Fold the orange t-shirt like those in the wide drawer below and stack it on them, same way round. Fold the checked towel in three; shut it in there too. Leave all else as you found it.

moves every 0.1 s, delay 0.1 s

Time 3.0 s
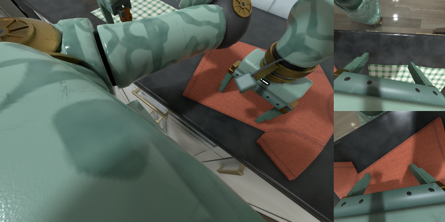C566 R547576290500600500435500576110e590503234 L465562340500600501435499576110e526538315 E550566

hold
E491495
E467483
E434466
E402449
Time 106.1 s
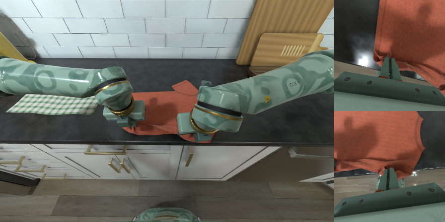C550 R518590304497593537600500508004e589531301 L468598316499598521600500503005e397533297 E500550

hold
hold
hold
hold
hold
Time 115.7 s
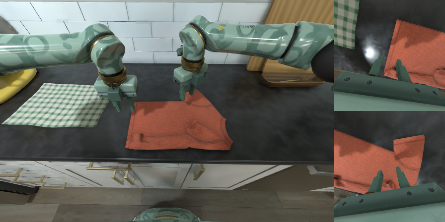C550 R518587342500600500582500557036e580527304 L462587325499600500600501503038e397527295 E500550

hold
hold
hold
hold
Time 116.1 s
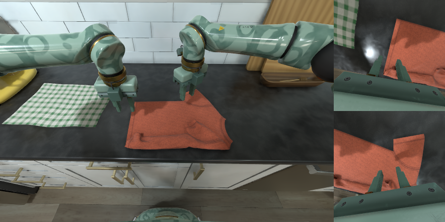C550 R518587342500600500582500557036e580527304 L462587325499600500600501503038e397528295 E500550

hold
R500499499 L500499499
R500498500e501502501 Le499502501
Re501504502 L500498500e499504502
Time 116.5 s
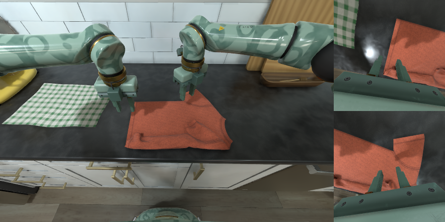C550 R518586342500600500582500557036e580527304 L462586325499600500600501503038e396528295 E500550

Re502505502 Le499506502
Re502505502 Le499507503
Re502508503 Le498509503
Re502508503 L500499499e498508503
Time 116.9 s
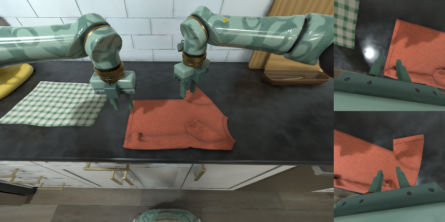C550 R518580340500600500582500557036e581524303 L462580322499600500600501503038e396525294 E500550

Re502507503 Le499508503
Re502507503 Le499508503
Re501507503 Le499508504
R500500499e501509504 L500500500e499510504
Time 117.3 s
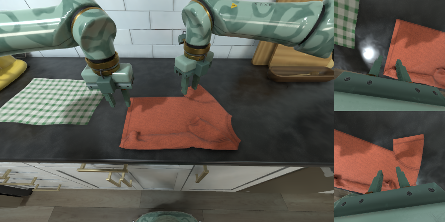C550 R518573336500600500582500557036e582520301 L462573319499600500600501503038e395521292 E500550

R500500500e501507503 Le500509504
R500500500e500504502 L500500499e500504502
Le501501501
L500500499
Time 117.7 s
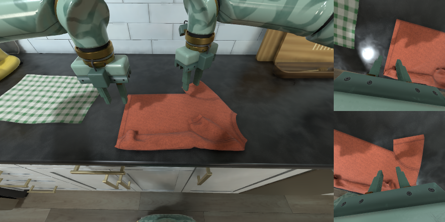C550 R518567333500600500582500557036e582516299 L462567316499600500600501503038e395517290 E500550

hold
hold
hold
R503503507499501499500 L503504507495500500500
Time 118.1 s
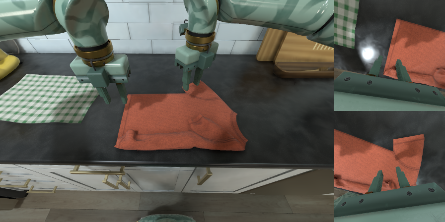C550 R518567333500600500582500557036e582516299 L462567316499600500600501503038e395517290 E500550

R506506515497502498500 L505507515489500499500
R508508519496502498500 L506508518487500499500
R507508519497502498500 L505508517487500500500
R507507518498502498500 L505507517487500500500
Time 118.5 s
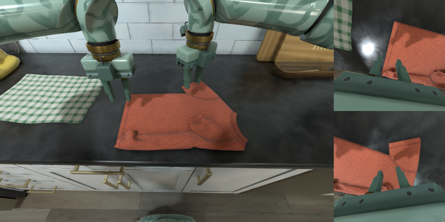C550 R521570340503600495584500555036e578517300 L464570322500599484600500503038e403519295 E500550

R508507517498502498500 L505507517488500499500
R508507518497502498500 L505508517488500499500
R507507518497502498500 L505507517487500500500
R507507518497502498500 L506507518487500500500
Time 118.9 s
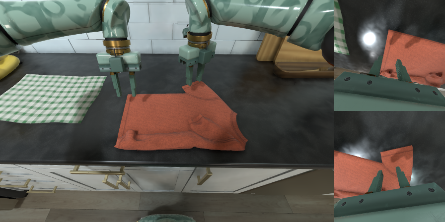C550 R524573348505599490585501552036e572519302 L466573330501594465600500503038e415521301 E500550

R508507518497502498500 L506507518488500499497
R507507518498502498500 L505508518488500499500
R506506517498501498500 L505506517489500499500
R504504510 L504502510494500500500
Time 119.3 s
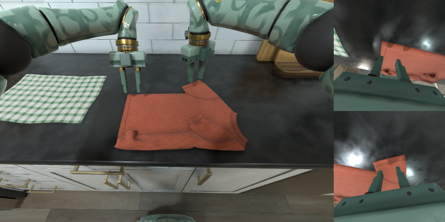C550 R527576356508599486587501549036e562522304 L468577338502585447600500503035e435525305 E500550

R501501503500500499500
R500498499
hold
hold
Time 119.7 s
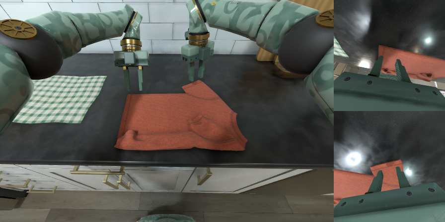C550 R528577358509598485587500550036e560522304 L469577340501583444600500503035e438525305 E500550

L500500500
R500502498500500500497 L498502500
R499507497 L496507500
R499511497 L495510501500500500496
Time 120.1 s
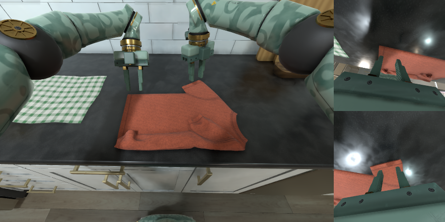C550 R528578358509598485587500549033e561523304 L468578340501583444600500503035e438526305 E500550

R499512498 L495511501
R499510498 L496509501
R499506498 L498506500
R500504499500500500497 L499504499
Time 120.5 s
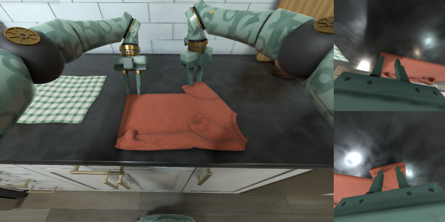C550 R527583357509598485587500550033e562525305 L466582341501583444600500503031e437529305 E500550

R500504499 L500503499
R500504499 L500503499
R500503499 L500503499
R500504500 L500503500
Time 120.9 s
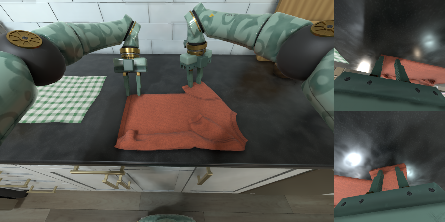C550 R527584357509598485587500549033e562526305 L466584341501583444600500503031e437530306 E500550

R500504500500500500500
hold
hold
hold
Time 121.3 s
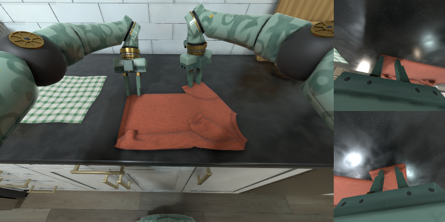C550 R527584358508599485587500549031e562526305 L466584341501583444600500503031e437530306 E500550

hold
R500503500500500500490 L501503500500500500490
R500503500500500500490 L503503500500500500490
R501503500500500500490 L503503500500500500490
R501503500500500500490 L503503500500500499490
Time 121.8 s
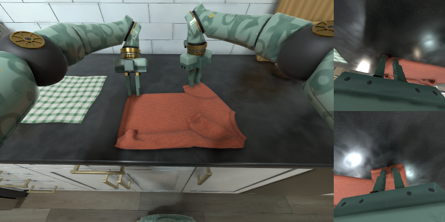C550 R527584357508599485587500549011e562526305 L467584341501583444600500503011e438530306 E500550

R501503500499500500495 L503503500500500499495
R501503500499500500495 L503503500500500500495
hold
hold
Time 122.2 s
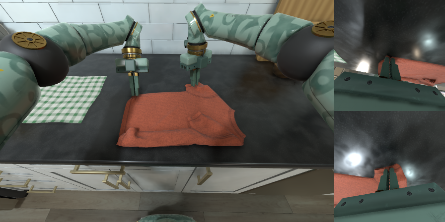C550 R527584357508599485587501549004e562526305 L468584341502583444600500503004e439530306 E500550

hold
R500504500500500499500
hold
hold
hold
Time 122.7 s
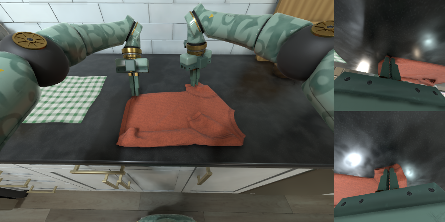C550 R527584357509599485587500549004e562526305 L468584341502583444600500503004e439530306 E500550

R501500499503500502500 L500502500505500500500
R501495498506500503500 L500500499510500500500
R501492497507501504500 L500498498512500500500
R500490496507501504500 L499496498512500500500
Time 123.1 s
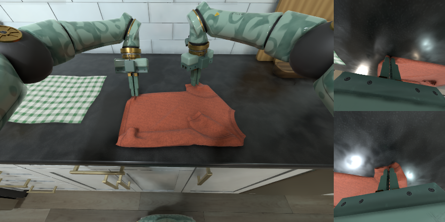C550 R527582356505600492587500548004e570524304 L468583340501589454600500503004e429527305 E500550

R500489496507501504500 L500495498512500500500
R499488496507501504500 L500495497511500500500
R500489497507501504500 L500495497511500500500
R500490497507501504500 L500494498512500500500
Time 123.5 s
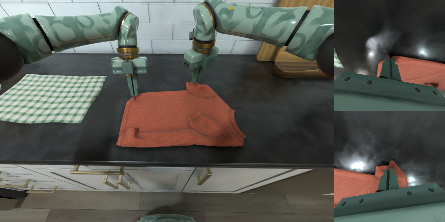C550 R527577355498600505588499547004e579522302 L468581339501596472600500503004e419524302 E500550

R500490496507501504500 L500494498511500501500
R500490496507501504500 L499495498511500501500
R500490494508501505500 L500496496512500500500
R500490491509501505500 L500496495512500500500
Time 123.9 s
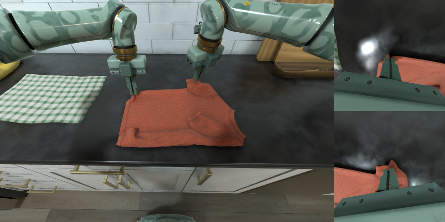C550 R527573353492599515589500546004e587522299 L468579338500599488600500503004e411522300 E500550

R500490489509501505500 L500496494513500500500
R500491489509501505500 L499496494513500500500
R499491489509501505500 L499496495513500501500
R500491489509501505500 L500495495513500501500
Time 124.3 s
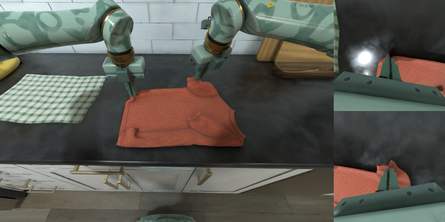C550 R527569349486594530590500544004e597523294 L468578336500600508600500503004e405521297 E500550

R500490490509501505500 L500495494512500500500
R500491490509501505500 L500495494512500500500
R500493490509500504500 L499497495512500501500
R500496490508500503500 L499499495511500501500
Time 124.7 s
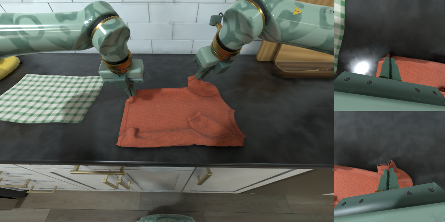C550 R527565344479588543590500543004e604524290 L468576334499596527600500503004e400520294 E500550

R500497491507500504500 L500499495511501500500
R500497491507500504500 L500499495510501500500
R500496491508500504500 L500499495510500500500
R500496490507500503500 L500498495511500501500
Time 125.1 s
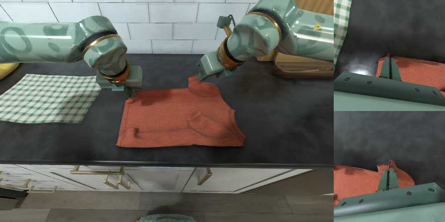C550 R527564341475581553590500543004e609526287 L468576332500591542600499502004e398520293 E500550

R499497490507500503500 L500499495511501501500
R500497491507500504500 L500499495510501500500
R500498494 L500499497506500500500
hold
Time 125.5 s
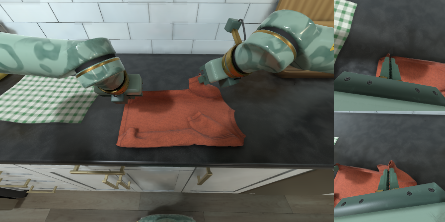C550 R527563337471575560590501543004e612528284 L468575330500584554600500501004e397519292 E500550

R499500500501500500500
hold
L500499499
hold
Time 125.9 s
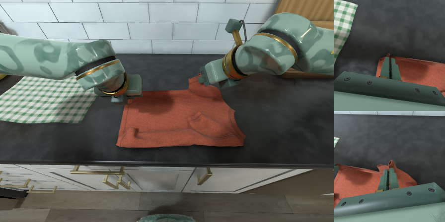C550 R527563337471574561590500543004e612528284 L468575330499584554600500501004e397519292 E500550

hold
R500499500
R500499501 L500500501 B499500500
R500499501 L500500502 B498500500
R500500502 L499499502 B497500500
R500500503 L499499503 B496500500
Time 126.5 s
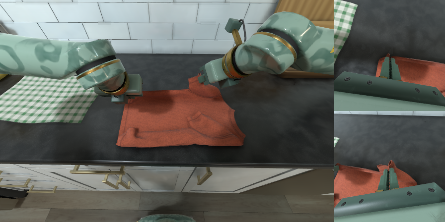C550 R527563338471574561590500543004e612528284 L468575331499584554600500501004e397519292 E500550

R500500504 L500499504 B495500500
R500499505 L500500505 B494500500
R500499506 L500500506 B493500500
R500499507 L500500507 B493500500
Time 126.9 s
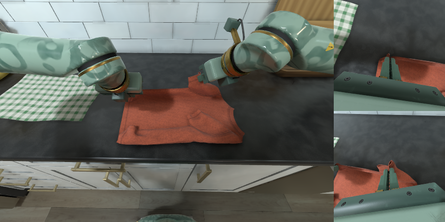C550 R527563340471574560590500543004e612529284 L468575333499584554600500501004e397520292 E500550

R500499508 L500499508 B492500499
R500500509 L500499509 B491500499
R500499509 L500499509 B490500500
R500499510 L500500509 B489500500
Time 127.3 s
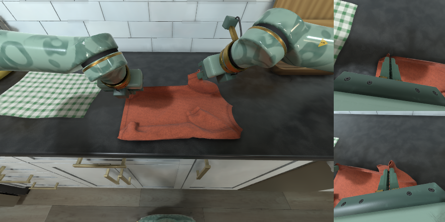C550 R527563344471574560590500543004e610529285 L468575337499584554600500501004e398520292 E500550

R500499511 L500500511 B488500500
R500499512 L500499512 B487500500
R500499512 L500499512 B487500500
R500499513 L500499512 B487501499
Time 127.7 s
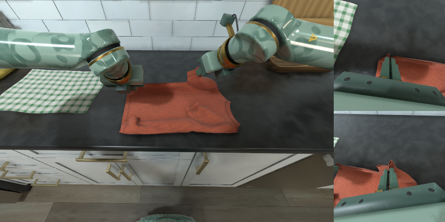C550 R527563349471574560590500543004e609530287 L468575342499584554600500501004e399521293 E500550

R500500514 L500499514 B486501499
R499500514 L499500514 B485500500
R500499514 L500499514 B485500500
R500499515 L500499514 B484500499
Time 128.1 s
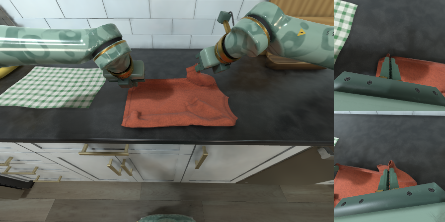C550 R527563356471574560590500543004e606530289 L467575349499584554600500501004e401522294 E500550

R500500516 L500500515 B484500499
R500499515 L499499516 B484500500
R500499515 L500498516 B484500500
R500499516 L500499515 B483500500
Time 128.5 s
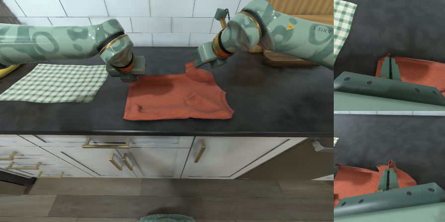C550 R527563363471574560590501543004e603531291 L467575356499584554600500501004e403523295 E500550

R500499516 L500500516 B483500500
R499499515500499500500 L499499516 B483500499
R499500516 L500499516 B483500499
R500500517 L500500516 B483500500
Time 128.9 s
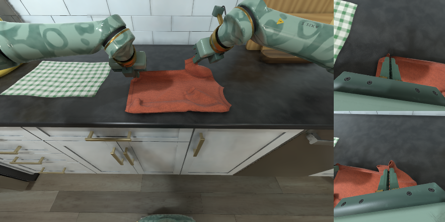C550 R527563371470574560590501544004e599531293 L467575363499584554600500501004e406525297 E500550

R500499516 L499499516 B483500500
R499499515 L499499515 B484500499
R500499516 L500500515 B484501499
R500499516 L500500516 B484501500
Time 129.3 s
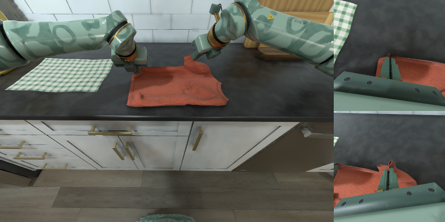C550 R526563378470574560590501544004e595532296 L467575371499584554600500501004e409526299 E500550

R500499515 L500499515 B484500500
R500499514 L500498514 B484500500
R500499514 L500499514 B485500499
R499499514 L499500514 B486500499
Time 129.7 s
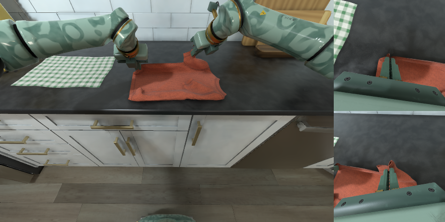C550 R526563385470574560590501544004e590532298 L467575378499584554600500501004e413527301 E500550

R500499513 L500500513500499500500 B486500500
R500500512 L500499512 B487500500
R500499511 L500498511 B487500500
R500499512 L500499511 B488500500
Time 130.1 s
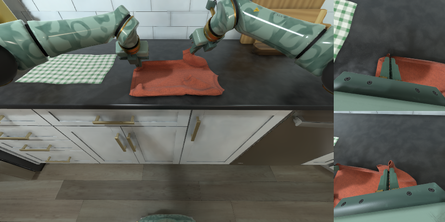C550 R526563391470574560590501544004e585533300 L467575384499584554600500502004e417528302 E500550

R499499511 L499500511 B489500500
R500499510 L500499510 B490500499
R500500509 L500500509 B490500499
R500499508 L500499508 B491500500
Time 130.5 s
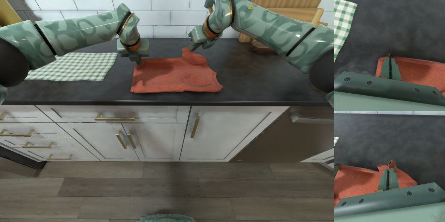C550 R526563396470574560590501544004e580533302 L467575389499584554600500502004e422529303 E500550

R499498507 L500499507 B492500500
R500499507 L499499506 B493500500
R500499506501500499500 L500499505 B493500500
R500499504 L500499505 B494500500
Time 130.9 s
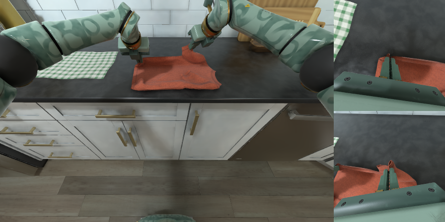C550 R526563400470574560590501544004e576533303 L467575392499584554600500502004e424530304 E500550

R500499503 L500499504 B496500500
R500500503 L500499503 B497500500
R500500502 L500500502 B497500500
hold
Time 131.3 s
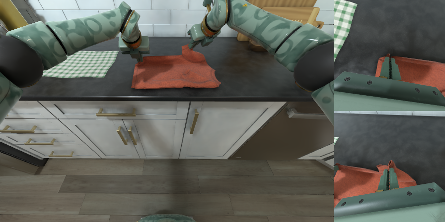C550 R526563401471574560590500544004e574533304 L467575394499584554600500502004e426530304 E500550

R500498499500500500500
hold
hold
hold
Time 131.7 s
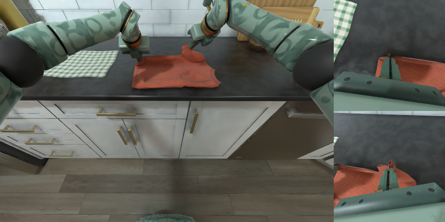C550 R526563402471574560590500544004e574532304 L467575394499584554600500502004e426530305 E500550

hold
hold
R500500496503500501500 L500500499503501500500
R500500492506499503500 L500499497506502500500
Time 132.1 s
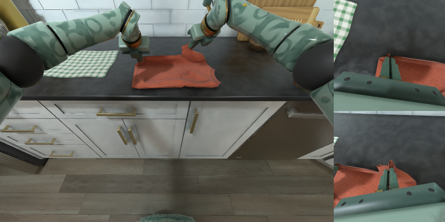C550 R526563401471574561590500544004e576533304 L467575394499584555600500502004e425530304 E500550

R501500490508499504500 L500499496506502500500
R500499490508499505500 L499499496506502500500
R499500491507498504500 L499500496506502500500
R499499490507498504500 L500499496506503499500
